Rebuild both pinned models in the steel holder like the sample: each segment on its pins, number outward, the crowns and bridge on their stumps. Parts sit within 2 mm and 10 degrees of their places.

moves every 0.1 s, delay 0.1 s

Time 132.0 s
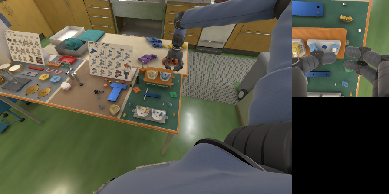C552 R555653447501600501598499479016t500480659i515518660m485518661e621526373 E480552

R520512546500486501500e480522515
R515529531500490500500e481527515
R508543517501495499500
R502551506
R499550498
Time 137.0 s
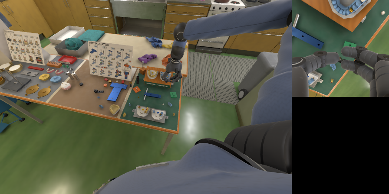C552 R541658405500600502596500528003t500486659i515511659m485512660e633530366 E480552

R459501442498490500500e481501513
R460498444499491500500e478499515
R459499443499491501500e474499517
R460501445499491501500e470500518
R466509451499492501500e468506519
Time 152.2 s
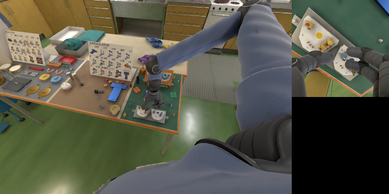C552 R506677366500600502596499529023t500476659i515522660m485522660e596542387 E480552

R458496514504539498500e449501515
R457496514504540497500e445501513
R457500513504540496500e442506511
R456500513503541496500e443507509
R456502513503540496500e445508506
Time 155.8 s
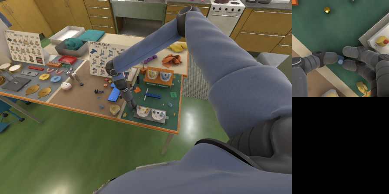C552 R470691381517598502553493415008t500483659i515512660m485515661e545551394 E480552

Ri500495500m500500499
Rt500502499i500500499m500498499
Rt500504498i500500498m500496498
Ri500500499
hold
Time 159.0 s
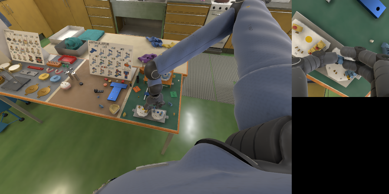C552 R513679367506598517593489534006t500483659i515509659m485515661e594540388 E480552

R500509498
R500505498
R499502498
R499500498
R499499498
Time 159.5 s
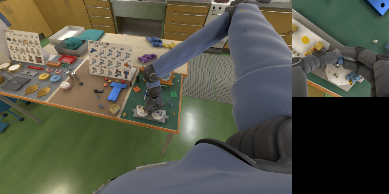C552 R513682366506598517593488534006t500483659i515509659m485515661e593542388 E480552

R499499498
hold
R500499499
R500499500
hold
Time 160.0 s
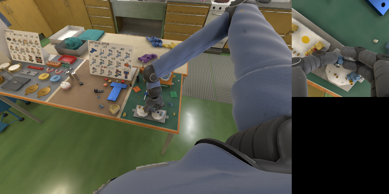C552 R513683366506598517593489534006t500483659i515509659m485515661e593543388 E480552

R499500499
hold
R499501498
R500502498
hold
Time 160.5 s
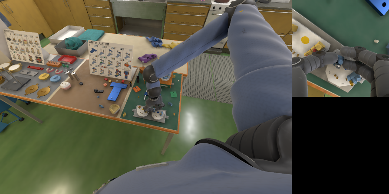C552 R513683366506598517593489534006t500484658i515509659m485515661e593543388 E480552

hold
Rt500502499
Rt500501500m500499499
Rt500499500i500501500m500501500
Rt500498500i500503500m500503500
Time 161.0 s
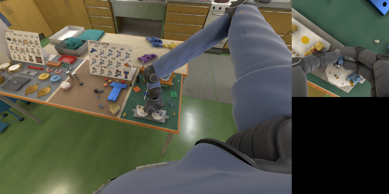C552 R513683366506598517593489534006t500484658i515509659m485515660e593543388 E480552

Rt500496500i500504500m500504500
Rt500495500i500505500m500505500
R499500499t500493501i500508501m500503500
Ri500507501
Rt500494502
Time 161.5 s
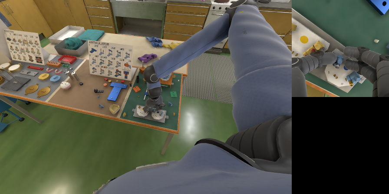C552 R514684366505598516593489535016t500480657i515517660m485520661e593544388 E480552

Rt500494502
R497498499t500493502i500501500
R497492499
R497485499500502499500t500493503i500501500
R496480501500506499500e496485500
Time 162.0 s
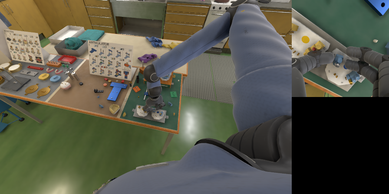C552 R513681366506598516594489534024t500474659i515520660m485520661e593541388 E480552

R494480504499512499500t500503500e494484501
R489486507498522500500t500505499e489490503
R484494511498532500500e484497504
R481499513498538500500e483503504
R480498514499540501500e487506503
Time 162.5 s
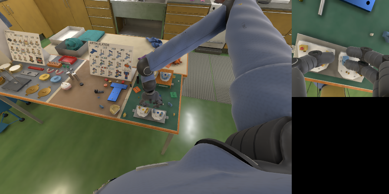C552 R507674371511599510599490488021t500477659i515520660m485520661e586536390 E480552

R479496514499541502500e489505504
R478499513499541502500e491508503
R478500513499541502500e493511502
R479500512500541502500e496512502
R478497513501542502500e497510502
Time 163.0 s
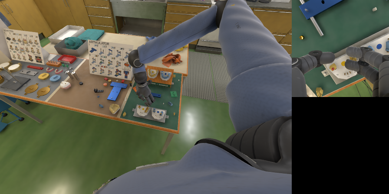C552 R496676379511599499561492421020t500477659i515520660m485520661e580541391 E480552

R478500512500542502500e497513501
R478500512501541502500e498514501
R477497513502541502500e497512501
R476499513502541502500e496512501
R476501512501541501500e495514501
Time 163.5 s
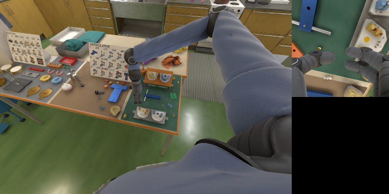C552 R483680386505600495487495401020t500477659i515520660m485520661e577551392 E480552

R476499512502542501500e494514501
R475496514502542501500e492511501
R475498513502541501500e489512502
R475499514502541500500e486512502
R475501512502541499500e483515502
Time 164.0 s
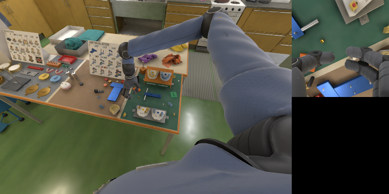C552 R470674394500600496421498439020t500477659i515520660m485520661e570552393 E480552

R474499514502541499500e478502503
R476501513502538500500e475494503
R480504511502533499500e479501502
R487508508502522500500e486508501
R494516502501512500500
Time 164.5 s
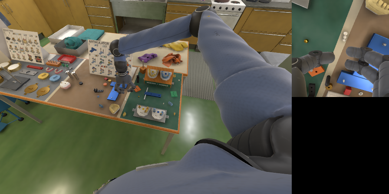C552 R459676401500600499400500499020t500477659i515520660m485520661e559552394 E480552

R497507501
hold
R499498499501500500500
hold
hold
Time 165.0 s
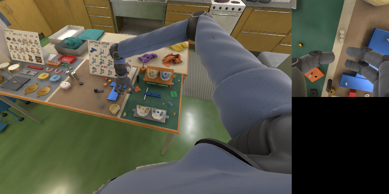C552 R458680401500600500400500503020t500477659i515520660m485520661e558555394 E480552

R499505491
R498512483500501500500
R497516478500502500500
R497517480
R498515486
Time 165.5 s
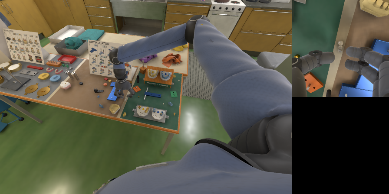C552 R457686394500600500400500505020t500477659i515520660m485520661e557560394 E480552

R500512493
R500506498
hold
hold
Rt500504500i500496500m500496500
Ri500495500m500495500
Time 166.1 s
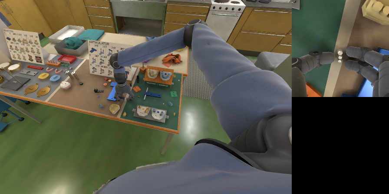C552 R457690392500600500400500505020t500478659i515520660m485520660e556563394 E480552

Rt500504500i500495500m500495500
Rt500504500i500495500m500495500
Ri500495500m500495500
Rt500503500i500495500m500495500
Rt500504500i500495500m500495500
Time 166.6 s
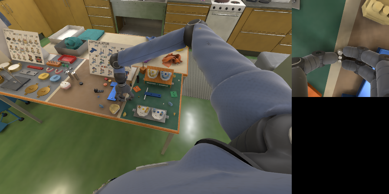C552 R457690392500600500400500505006t500484659i515512660m485512660e556563394 E480552

Rt500504500i500495500m500495500
Rt500500499i500499499m500499499
Rt500501498i500499498m500499498
hold
Rt500504499i500497499m500497499
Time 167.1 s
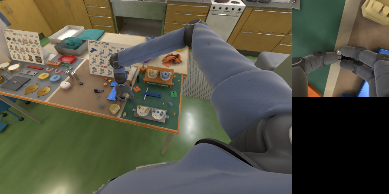C552 R457690392500600500400500505003t500485658i515510660m485510660e556563394 E480552

hold
hold
hold
R501492497500498500500
R503484496500494500500
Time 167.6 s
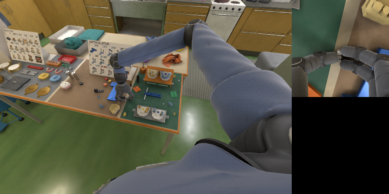C552 R458689392500600500400500503003t500485659i515511661m485510660e557562394 E480552

R508478492500485500500e509482501
R514478488500476500500e513478500
R519478484500468500500
R523480482500462500500
R524485482500460500500
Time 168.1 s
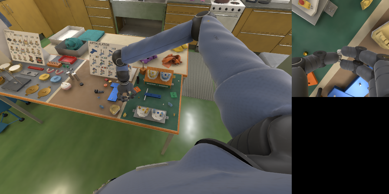C552 R466680386500600500410500456003t500485659i515511661m485510661e565553394 E480552

R523486483500460500500e519482498
R523490483500460499500e517483497
R522493484501460500500
R523498483500460500500
R522496484500460500500e517490496
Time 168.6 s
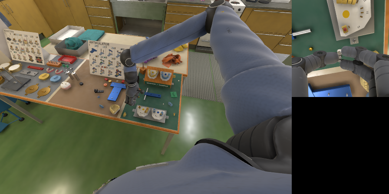C552 R479675377499600501466500406003t500485659i515511661m485510661e576545392 E480552

R523499483500461499500e515491496
R521498483500460499500e517493496
R521498484500460500500e518494496
R521499484500460500500e518495496
R521500484500461500500e517496496
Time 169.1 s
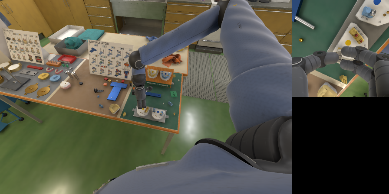C552 R491675369499600500540500408003t500485659i515511661m485510661e584540390 E480552

R520500484500462500500e517498495
R517498486500466500500e515497495
R514501488500472500500e512500496
R508505492500482500500e507503498
R503510495500491499500
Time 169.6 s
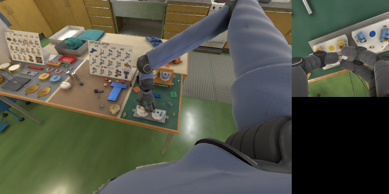C552 R499677363499600500583500444003t500485659i515511661m485510661e590539389 E480552

R500508497
hold
R500499499
hold
hold
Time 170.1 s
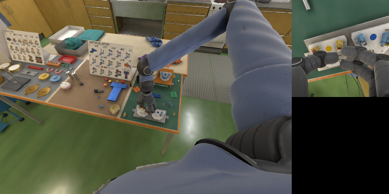C552 R500678362500600500585499447003t500485659i515511661m485510661e589540389 E480552

hold
R499500499498497501500
R499501499497495501500
R500502499497495500500
R499503499498497500500
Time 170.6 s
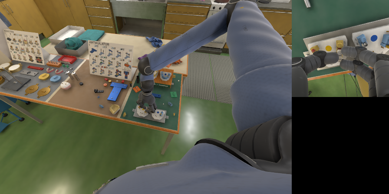C552 R500679362500600496587498451003t500485659i515511661m485510661e590541389 E480552

R499503499
hold
R500500498
R499501498
R499502499
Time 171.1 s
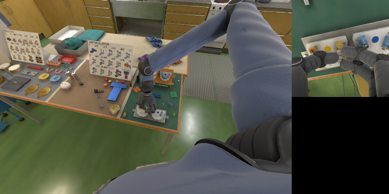C552 R500681362500600495588498452003t500485659i515511661m485510661e590542389 E480552

R499502499i500496498
R499501499
hold
hold
hold
R500500499t500501499i500498499m500499499
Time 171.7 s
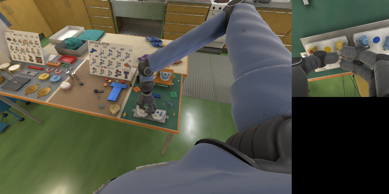C552 R500682362500600495588498452003t500485659i515511660m485510661e590543389 E480552

Rt500500501i500499500m500499500
Rt500498500i500502500m500502500
Rt500497500i500503500m500503500
Rt500496500i500505500m500505500
Rt500495500i500506500m500507500
